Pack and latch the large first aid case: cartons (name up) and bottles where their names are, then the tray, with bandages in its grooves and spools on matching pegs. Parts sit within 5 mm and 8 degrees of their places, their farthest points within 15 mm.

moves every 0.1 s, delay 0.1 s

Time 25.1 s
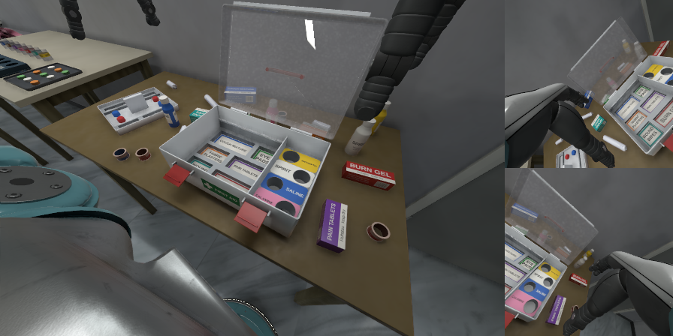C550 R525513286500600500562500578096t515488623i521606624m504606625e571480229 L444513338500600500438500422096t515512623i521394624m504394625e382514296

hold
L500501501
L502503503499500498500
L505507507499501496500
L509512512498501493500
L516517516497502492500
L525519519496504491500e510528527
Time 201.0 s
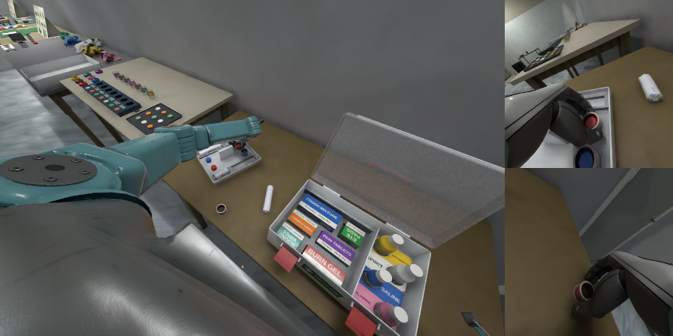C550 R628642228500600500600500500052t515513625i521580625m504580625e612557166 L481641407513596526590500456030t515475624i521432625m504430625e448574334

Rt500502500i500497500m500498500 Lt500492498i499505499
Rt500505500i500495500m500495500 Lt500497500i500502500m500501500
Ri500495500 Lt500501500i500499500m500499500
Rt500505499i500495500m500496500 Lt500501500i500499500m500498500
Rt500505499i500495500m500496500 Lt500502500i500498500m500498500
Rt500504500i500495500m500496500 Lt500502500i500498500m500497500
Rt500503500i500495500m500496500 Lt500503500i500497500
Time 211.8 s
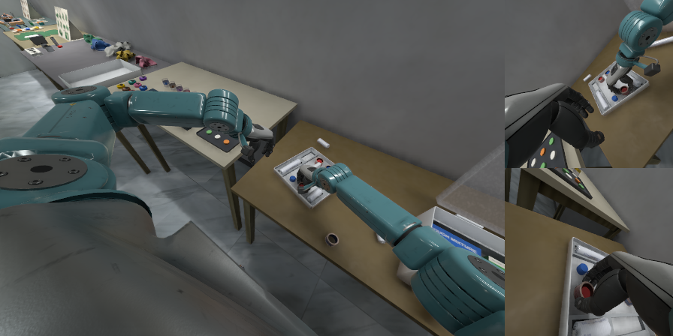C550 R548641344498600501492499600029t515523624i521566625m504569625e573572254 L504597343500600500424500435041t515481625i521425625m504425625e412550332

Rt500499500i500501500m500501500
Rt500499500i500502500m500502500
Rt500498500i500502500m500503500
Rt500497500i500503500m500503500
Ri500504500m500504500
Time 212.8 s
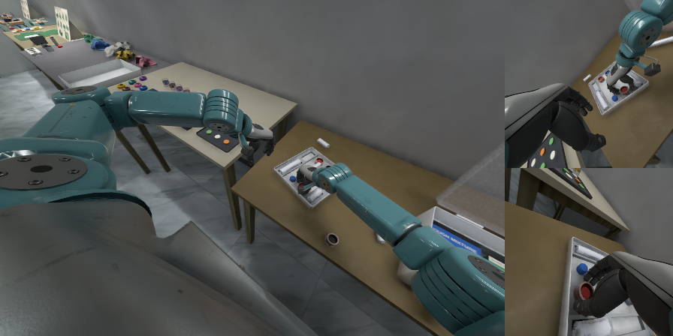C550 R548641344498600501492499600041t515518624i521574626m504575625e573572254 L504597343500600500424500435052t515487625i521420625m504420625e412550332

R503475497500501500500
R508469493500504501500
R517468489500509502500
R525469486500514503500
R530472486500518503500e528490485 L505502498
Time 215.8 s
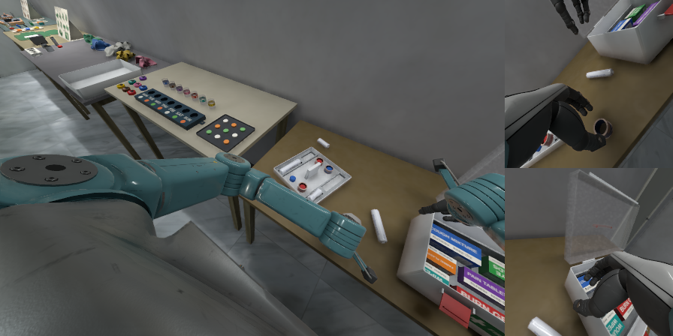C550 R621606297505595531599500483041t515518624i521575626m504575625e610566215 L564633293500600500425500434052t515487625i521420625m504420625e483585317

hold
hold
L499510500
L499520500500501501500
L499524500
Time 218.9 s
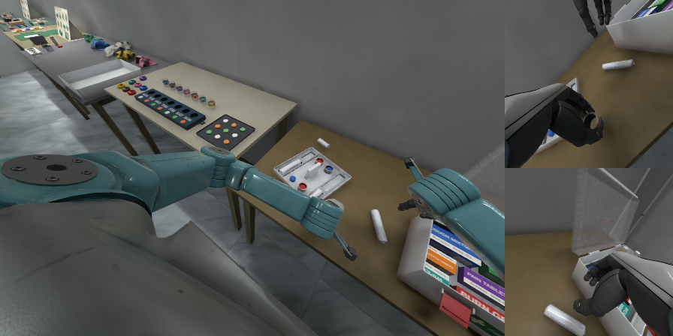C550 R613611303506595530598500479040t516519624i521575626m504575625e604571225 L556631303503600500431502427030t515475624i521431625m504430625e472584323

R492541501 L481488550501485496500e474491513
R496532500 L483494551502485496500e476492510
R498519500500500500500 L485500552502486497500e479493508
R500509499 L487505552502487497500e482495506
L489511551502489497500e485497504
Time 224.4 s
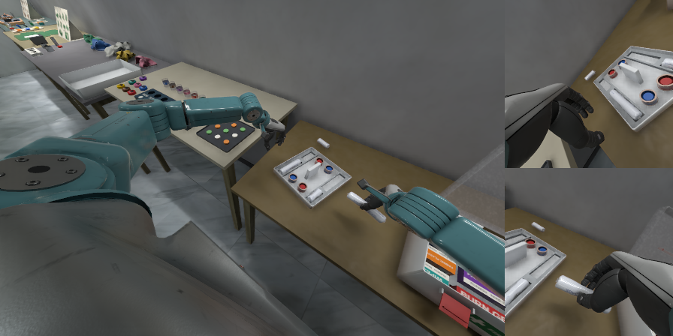C550 R585614310487597522583499555015t515531624i521559625m504562625e607568222 L520617380500600500417500444041t515481624i521425626m504425625e434560338

hold
hold
hold
hold
hold
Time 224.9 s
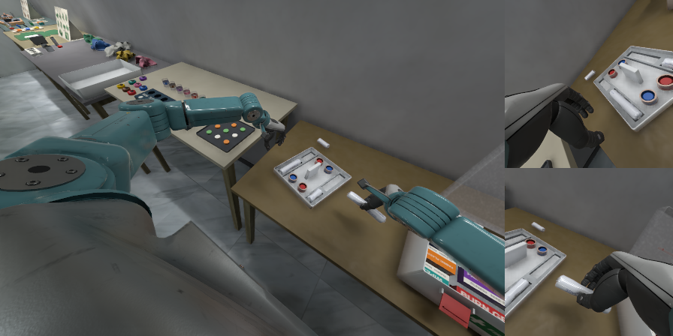C550 R585614310487597522584499555015t515530624i521559625m504562625e607568222 L520617380500600500417500444041t515481624i521425626m504425625e434560338

Rt500501500
B505498500
B515495500
B528492500
L502502501 B539489500
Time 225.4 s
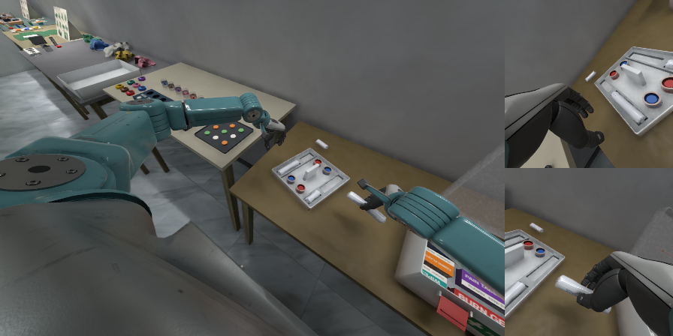C550 R585614310487597522584499555015t515530624i521559625m504562625e606568222 L521617380501600500417501444041t515481624i521425626m504425625e433560338

B548486500
B555483500
B558482500
B557483500
B553485500
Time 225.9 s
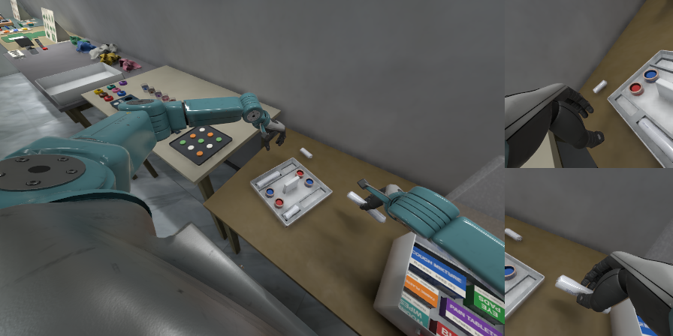C550 R585614310487597521584499555015t515530624i521559625m504562625e604568220 L520618380500600500417500444041t515481624i521425626m504425625e431560336

B546487500
B537489500
B525492500
B512496500
L498499499
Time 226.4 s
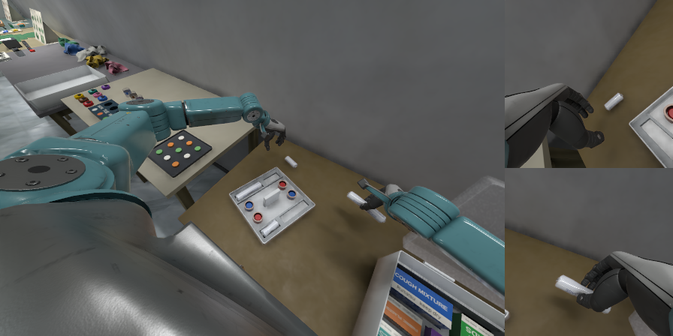C550 R585615310486597521584500555015t515530624i521559625m504562625e606568221 L520618380500600500417500444041t515481624i521425626m504425625e433560337

hold
hold
hold
hold
hold
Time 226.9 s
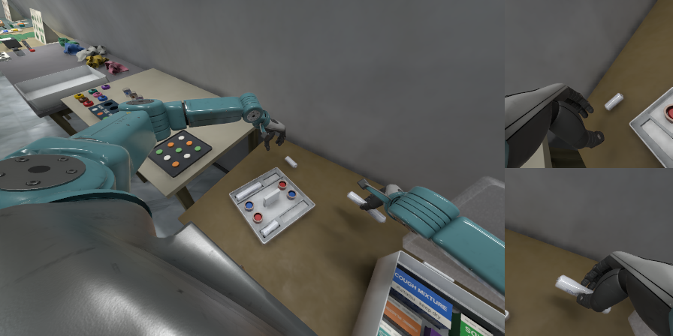C550 R585614310487597521584499555015t515530624i521559625m504562625e607568222 L520618380500600500417500444041t515481624i521425626m504425625e434560338

R496497507500495500500
R491494515499490500500
R486491520499485500500
R482491521499482501500
R481492519499481501500
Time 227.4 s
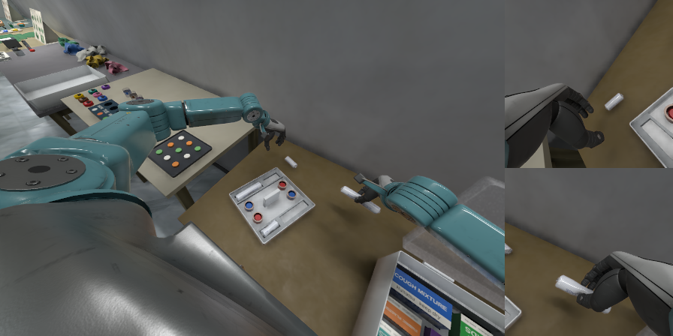C550 R581612315484597518576500565015t515530624i521559625m504562625e606567225 L520618380500600500417500444041t515481624i521425626m504425625e434560338

R479494517499481500500
R478495514499480500500
R477497511499480500500e497491511
R476499508499480500500
R476500505499481500500
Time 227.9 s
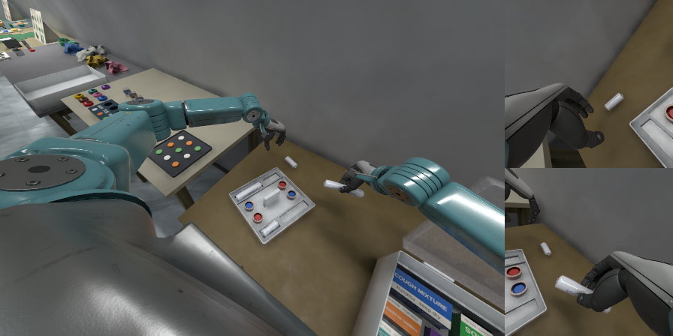C550 R569609324478597508544502590015t515530624i521559625m504562625e604563232 L520618380500600500417500444041t515481624i521425626m504425625e434560338

R477503502499481500500
R477505500499481500500
R478508499498480500500
R478509498498480500500
R479511497499480500500
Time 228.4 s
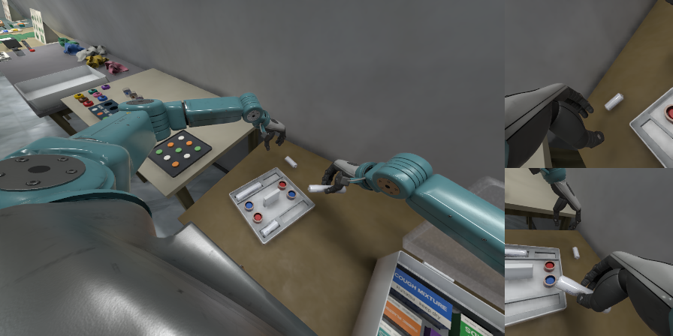C550 R556612324477597497510505599015t515530624i521559625m504562625e601562237 L520618380500600500417500444041t515481624i521425626m504425625e434560338

R480513496499481500500
R481515496499481499500
R481516496499480499500
R481518496499480499500
R482520496499480499500
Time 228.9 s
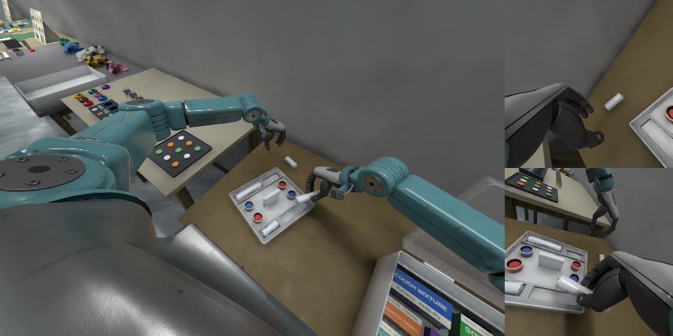C550 R546619322481597488474507596015t515530624i521559625m504562625e597564240 L520618380500600500417500444041t515481624i521425626m504425625e434560338

R483523496499481499500
R484524497499481499500
R486523498499483499500
R490520500500487499500
R494513500500493499500
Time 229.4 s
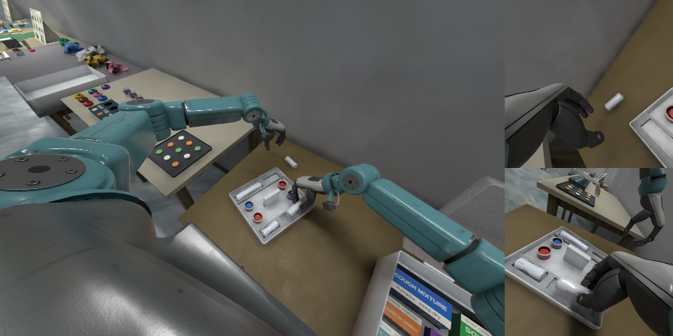C550 R538631320488597481444509582015t515530624i521559625m504562625e588569246 L520618380500600500417500444041t515481624i521425626m504425625e434560338

R498505500500497500500
hold
R500500500
hold
hold
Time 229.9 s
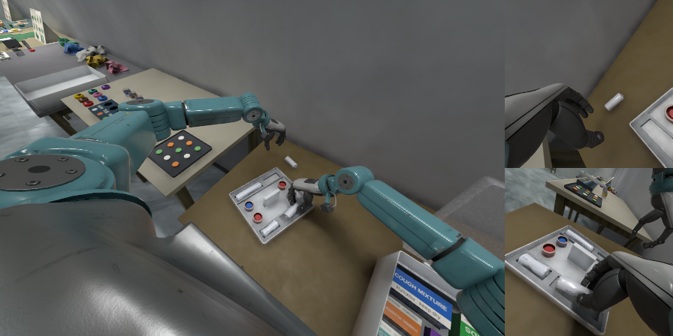C550 R537633320489597480440509580015t515530624i521559625m504562625e585571247 L520618380500600500417500444041t515481624i521425626m504425625e434560338

R500506500
R500512499500500499500e497502501
R500513499e497502501
R500509500
R497506498
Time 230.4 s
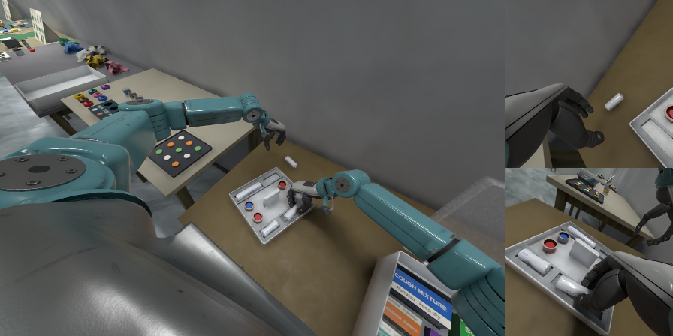C550 R537638320490598480440510580015t515530624i521559625m504562625e584572247 L520618380500600500417500444041t515481624i521425626m504425625e434560338

R495503497
hold
hold
hold
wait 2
Rt501500500i500501500
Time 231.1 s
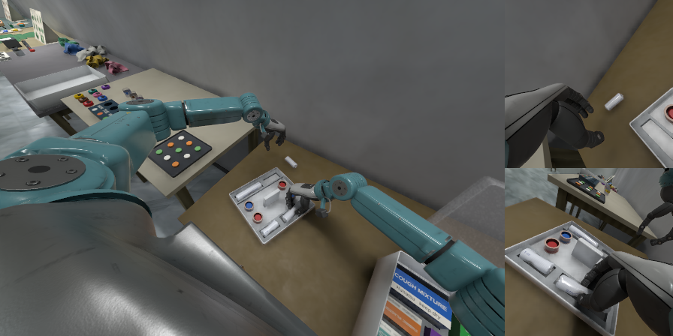C550 R535639319490598480440510580015t515530624i521559625m504562625e584573247 L520618380500600500417500444041t515481624i521425626m504425625e434560338

Rt500498500i500504500m500502500
Rt500496500i500507500m500505500
Rt500496500i500507500m500506500
Rm500504500
hold
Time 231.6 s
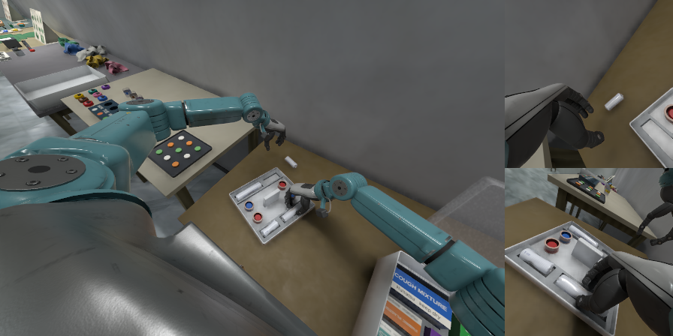C550 R535639319490598480440510580024t515527624i522565625m504566625e584573247 L520618380500600500417500444041t515481624i521425626m504425625e434560338

hold
hold
R500496501 L505496500
R501488502 L513490500
R502482501500500501500 L524490500
R504481499500500502500 L534499500
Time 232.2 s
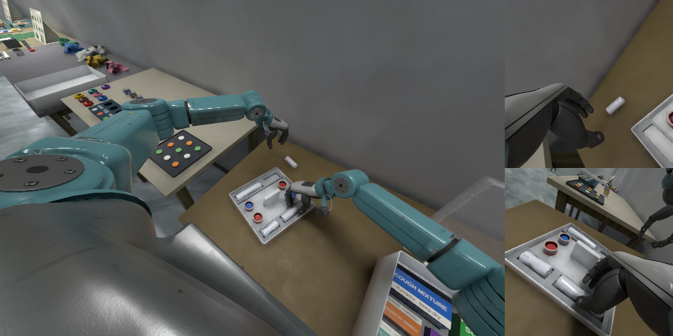C550 R536637319490598480440510580027t515526624i522567625m504568625e585572247 L523616380500600500417500444041t515481624i521425626m504425625e436559339

R508480493500501505500 L538514501
R512476487500503508500 L537529501
R516478481499503510500 L529536500
R518483477499502511500 L517536500
R516489477499502508500e522500473 L507528500
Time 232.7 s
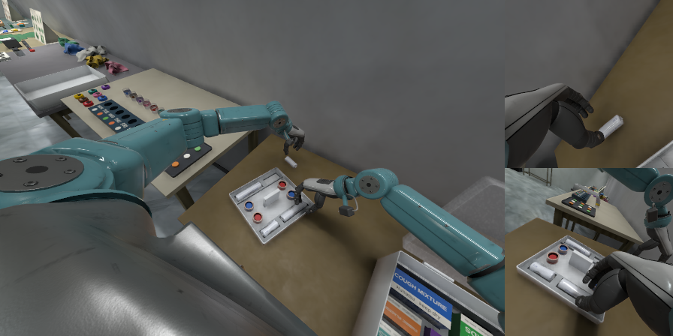C550 R540625314479596481442503581027t515526624i522567625m504568625e594570240 L540625380500600500417500444041t515481624i521425626m504425625e454565338

R512493480500501504500 L502515500
R506496487 L501505500
R502499494
hold
R500501501499500500500
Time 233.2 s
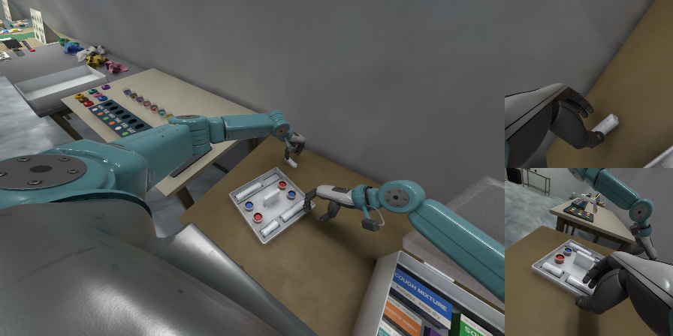C550 R545622306471594481443499582027t515526624i522567625m504568625e601570231 L542632380500600500417500444041t515481624i521425626m504425625e459569336

hold
R500500500
hold
hold
L499500500
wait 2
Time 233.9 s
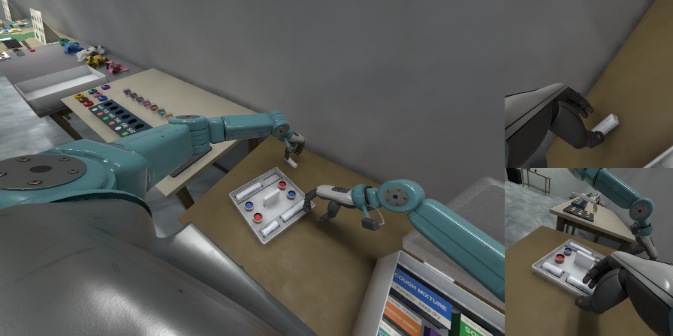C550 R545622306471594481443500582027t515526624i522567625m504568625e601570231 L542632380500600500417500444041t515481624i521425626m504425625e458569336

hold
L500507499500501500500
L501515498
L501518498499501501500
L501515499
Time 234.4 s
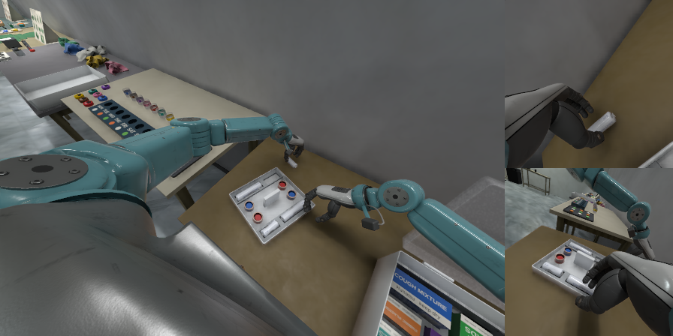C550 R545622306471594481443500582027t515526624i522567625m504568625e601570231 L542636380500600500416500445041t515481624i521425626m504425625e459570336

L500513499
L500512500
L500508500
hold
hold
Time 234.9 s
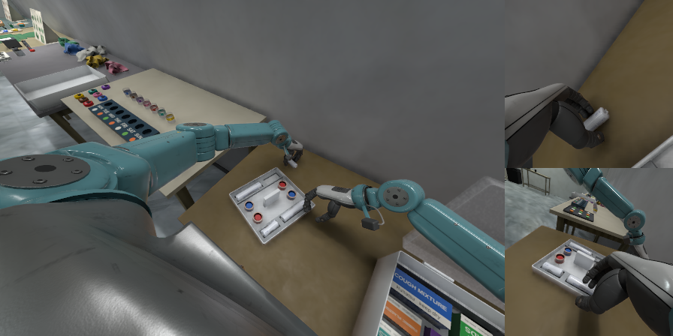C550 R545622306471594481443500582027t515526624i522567625m504568625e601570231 L542642379499600499416499446041t515481624i521425626m504425625e462572334

hold
Lt500494500i500506500m500505500
Lt500488500i500512500m500511500
Lt500498500i500503500m500502501
Lt500496499i500503499m500501500
Lt500498500i500504500m500503500
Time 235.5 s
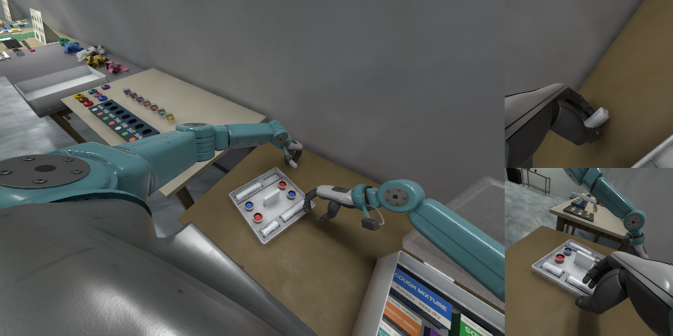C550 R545622306471594481443500582027t515526624i522567625m504568625e601570231 L542642379499600499416499445028t515474625i521432626m504431626e462572334

Lt500496500m500506500
Lt500497500
Lt500497499i500503499m500502499
L500496500500501500500t500496499i500503499
L500488500501502500500
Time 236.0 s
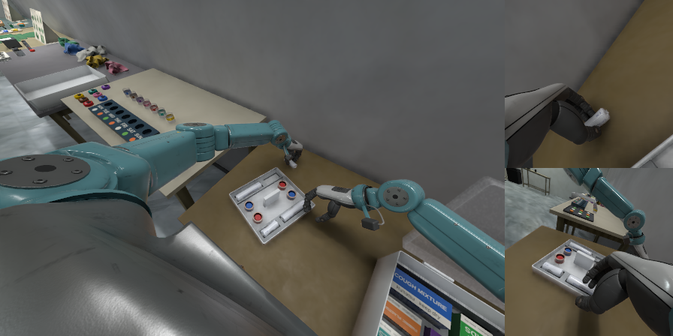C550 R545622306471594481443500582027t515526624i522567625m504568625e601570231 L542642379499600499416499445019t515470624i521437626m504436625e462572334

L499482499501505500500
L499481497501510501500e493488507
L497481496501514502500
L495480494501517502500
L492481493501518502500
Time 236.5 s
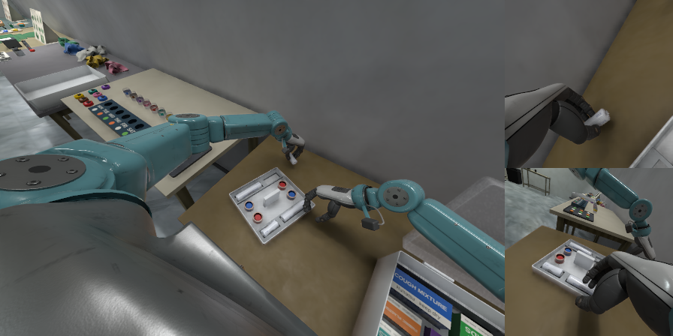C550 R545622306471594481443500582027t515526624i522567625m504568625e601570231 L541633378498600502408499460016t515468624i521439625m504436625e458568336

L492483491502519501500
L491486491502518501500
L491487490502518502500
L490488490502518502500
L489490489502518501500
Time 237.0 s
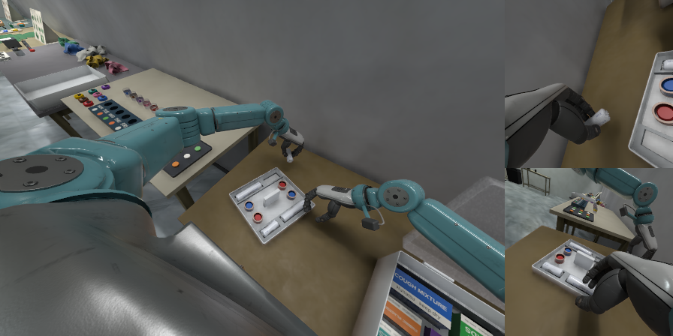C550 R545622306471594481443500582027t515526624i522567625m504568625e601570231 L537624373496600507400497493016t515468624i521439625m504436625e452564338

L488492488502518501500
L488494488502518501500
L488496488502519501500
L487498488502519501500
L487499488502518500500
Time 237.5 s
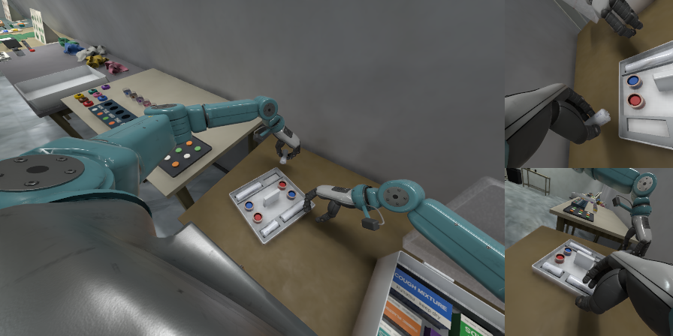C550 R545622306471594481443500582027t515526624i522567625m504568625e601570231 L530621368498599513404495526016t515468624i521439625m504436625e446563339

L487502487502518500500
L487505487502518500500e493498500
L488507488502518500500
L488509489502518500500
L488512488502518500500
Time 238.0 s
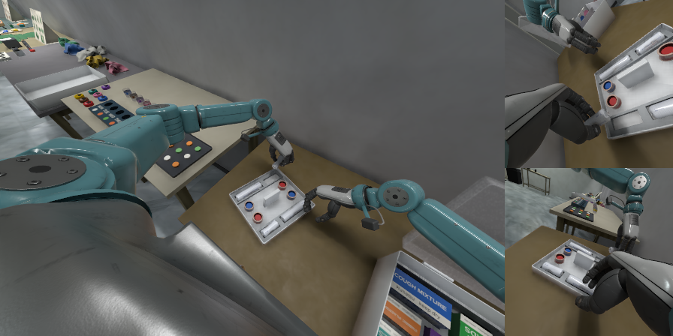C550 R545622306471594481443500582027t515526624i522567625m504568625e601570231 L524622362503599517416493554016t515468624i521439625m504436625e442563339

L490514489502518499500
L491517490502518499500
L493517493502516499500
L495517495502513500500
L497512497501509500500
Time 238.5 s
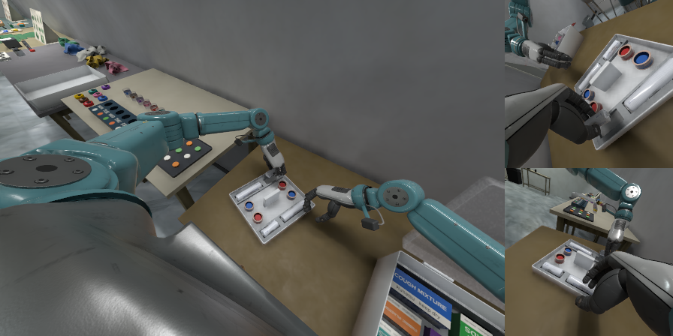C550 R545622306471594481443500582027t515526624i522567625m504568625e601570231 L519630357510598518437492577016t515468624i521439625m504436625e441566337

L498507499501505500500
hold
hold
hold
L501507500
L501513500499501500500
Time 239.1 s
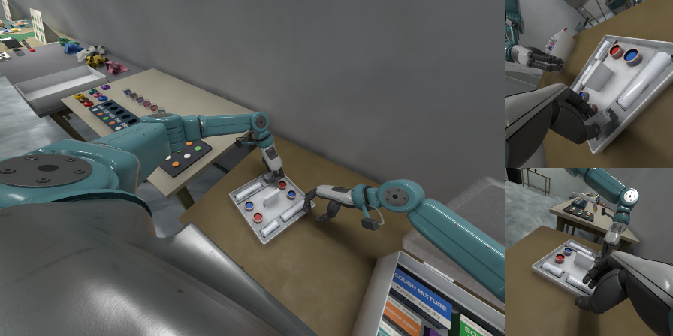C550 R545622306471594481443500582027t515526624i522567625m504568625e601570231 L519634356512597519444490583016t515468624i521439625m504436625e442568337

L500514500
L499510500
L497506498
L496503497
L497501498
